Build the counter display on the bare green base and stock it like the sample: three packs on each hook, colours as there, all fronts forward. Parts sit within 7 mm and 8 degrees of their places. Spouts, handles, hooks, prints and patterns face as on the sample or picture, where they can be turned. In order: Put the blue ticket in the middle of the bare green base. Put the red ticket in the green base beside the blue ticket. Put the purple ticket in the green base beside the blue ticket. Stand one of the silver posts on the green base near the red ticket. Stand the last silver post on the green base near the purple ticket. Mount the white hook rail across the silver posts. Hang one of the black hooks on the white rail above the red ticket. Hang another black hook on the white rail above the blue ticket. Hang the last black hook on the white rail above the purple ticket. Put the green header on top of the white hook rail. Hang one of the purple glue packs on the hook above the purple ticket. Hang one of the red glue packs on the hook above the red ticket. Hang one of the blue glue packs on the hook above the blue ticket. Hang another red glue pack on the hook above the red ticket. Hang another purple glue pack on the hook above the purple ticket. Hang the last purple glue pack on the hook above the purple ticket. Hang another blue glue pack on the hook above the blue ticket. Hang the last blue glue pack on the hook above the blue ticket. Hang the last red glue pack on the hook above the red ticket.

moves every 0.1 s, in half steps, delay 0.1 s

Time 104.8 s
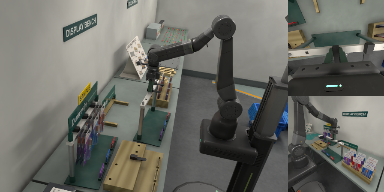C528 R524660570500600500526500597020e599553545

hold
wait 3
R502500500
hold
hold
R502478500
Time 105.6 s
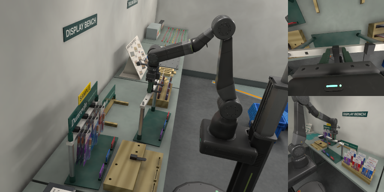C528 R524660570500600500526500597040e599553545

R502456498
R504436491
R508432482500498500500
R517456456
R524488432500498500500
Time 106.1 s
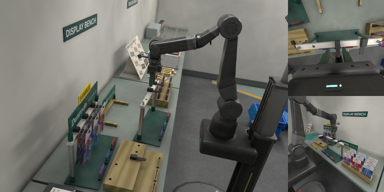C528 R525647567500600500525500597040e605552543

R525518413
R521538404498498500500
R510548400498498500500
R501548400500498500500
R496548401500498500500
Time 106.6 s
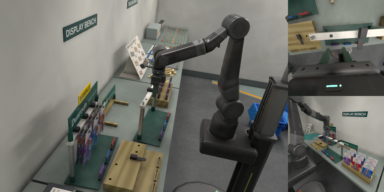C528 R530655542500600500523500597040e611550538

R490546402498498500500
R488546402498498500500
R484548403498498500500
R482548404498498500500
R477548403498498500500
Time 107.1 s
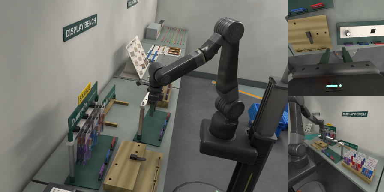C528 R526668516500600500521500598040e601553529

R474548403498496500500
R468548407
R459546413500498502500
R452546418500498502500
R450558429498498500500
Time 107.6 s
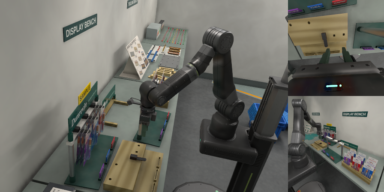C528 R517681490500600501519499598040e587562513

R455568442498498500500
R470568465
R487556486
R498532498
R502510502
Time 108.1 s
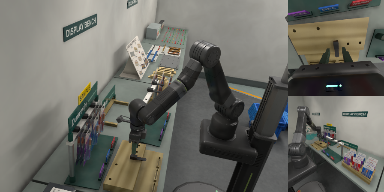C528 R509697479500600500518499598040e573575502

R502500502
hold
R502498502
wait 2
R502498502500498500500
R502508502
R502526502
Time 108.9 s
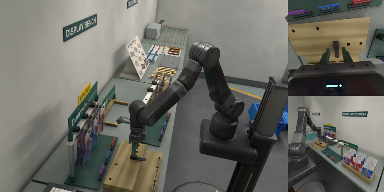C528 R509698479500600500518500598040e572576501

R502540502
R502548502
R502540502
R502522502
hold
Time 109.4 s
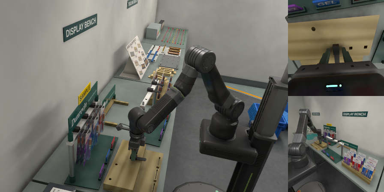C528 R509708479500600500517500598040e568581498

hold
R500498502500500500460
hold
hold
hold
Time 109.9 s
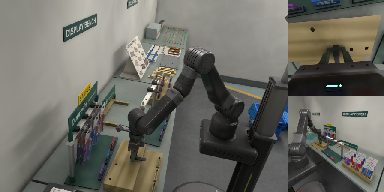C528 R508709479500600500517500598029e567581498

hold
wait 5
R505498503
hold
hold
hold
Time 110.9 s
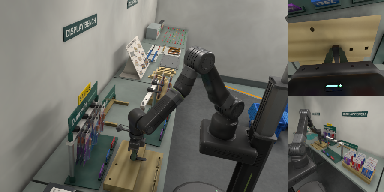C528 R509709479500600500517500598020e568581498

R502478502
R502456502
R505434503
R508422507
R518412517500502500500
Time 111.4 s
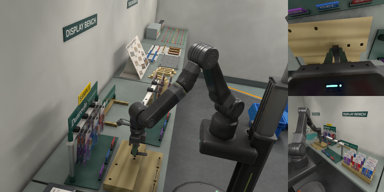C528 R509699480500600500517500599020e571577500

R533410532
R548420551500502500500
R552432565500504500500
R547438576
R536436582500502500500
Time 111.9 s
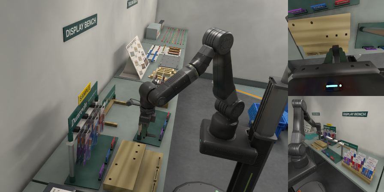C528 R519678492500600500520500598020e587563512

R526436586500502500500
R520436586
R516436587502504500500
R511436590
R504438589
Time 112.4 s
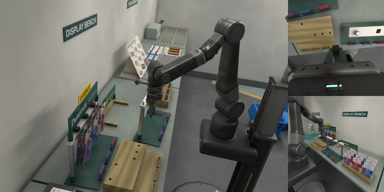C528 R525661515499600500522500598020e601554527

R498438588500502500500
R488440588500504500500
R477446585
R471470574502502500500
R472496559502502500500
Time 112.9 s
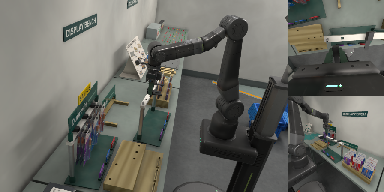C528 R522645538499600499524501597020e608551536

R479524537
R492540518
R499532506
R502512502
R502500500500502500500
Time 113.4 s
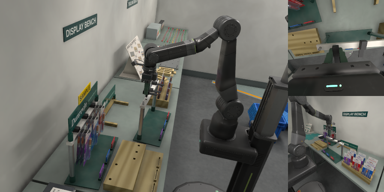C528 R518652545500600500525500597020e601553537

hold
hold
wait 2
R502506500
R502514498500500498500
R502520498
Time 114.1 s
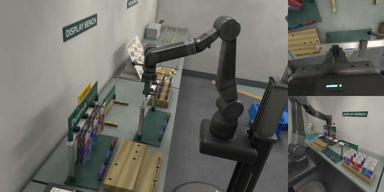C528 R518652545500600500526500597020e601553537

R502522500
R502514502
hold
hold
R502506500
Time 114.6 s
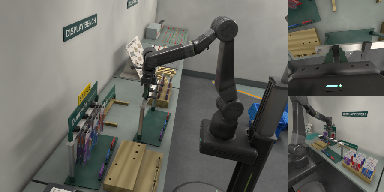C528 R518656545501600500526500597020e598554537

R502516500
R502518500
R502514500
hold
hold
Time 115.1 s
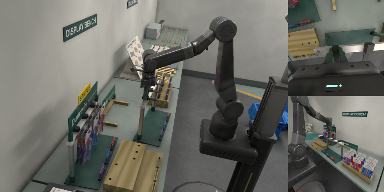C528 R518660545501600500526500597020e597554537

hold
R502504502500500500520
hold
hold
hold
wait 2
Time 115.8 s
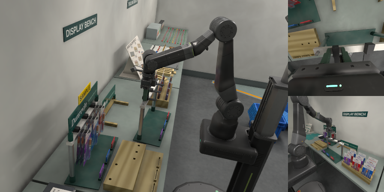C528 R518660545501600500526500597040e597554537

hold
hold
R502478500
R500460500
R500452502500494500500
R495454507500488500490
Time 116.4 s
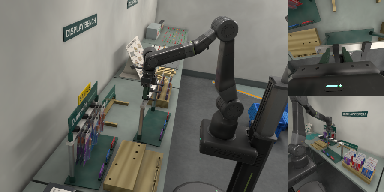C528 R517655545501600500525500597040e598554537

R480460521498478500500
R464468534498468500500
R454480542500464500500
R450490545502464500500
R451498547500464500500
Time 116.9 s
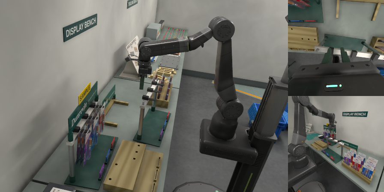C528 R509647552501600499500501600030e595555539

R451502547500464500500
R451506547500464502500
R450508545500464502500
R452508545500464502500
R452508545500464502500
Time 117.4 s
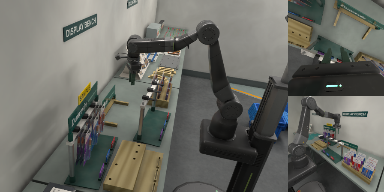C528 R495648565501600500466501594030e582561543

R453510547500464500500
R451512547500462500500
R450514545500462502500
R452514545500464502500
R452514545502464502500
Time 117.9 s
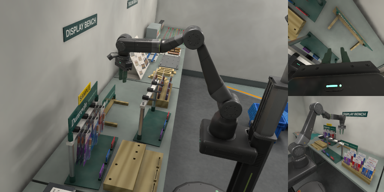C528 R481651577500600500436501577030e568570549

R452516545500464502500
R452518543500464500500
R452520545500464502500
R454524542500464502500
R457528540500464502500
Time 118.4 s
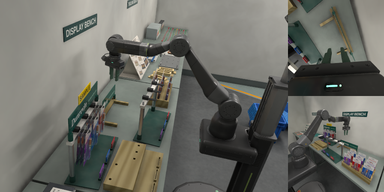C528 R467657590500600500414500551030e554583555

R459534537500464500500
R462538534500464500500
R474538524500470502500
R488532513500478502500
R497518505500488502500
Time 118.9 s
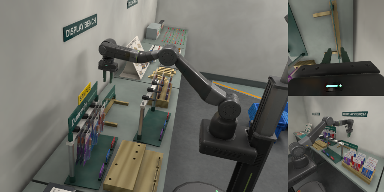C528 R458667598500600500402500522030e543600561

R500508500
hold
hold
R502498500
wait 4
R502498498
hold
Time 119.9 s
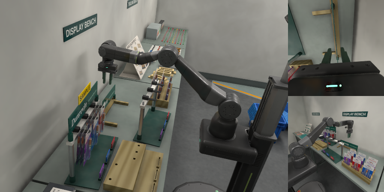C528 R457668599500600500402500519030e542601562

hold
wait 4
R504516499
R504538499
R502564500
R502580500500498500500
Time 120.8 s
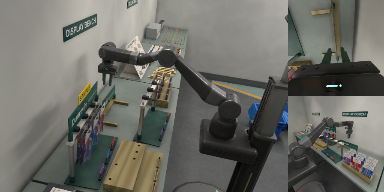C528 R457672598500600500402500519030e542602562

R504586501
R504580501
R502566500
R502552498
R502530500
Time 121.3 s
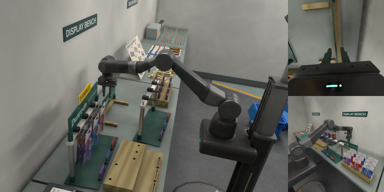C528 R457694599500600500402500518030e539608563

R502512500
hold
hold
R502498500502500500470
hold
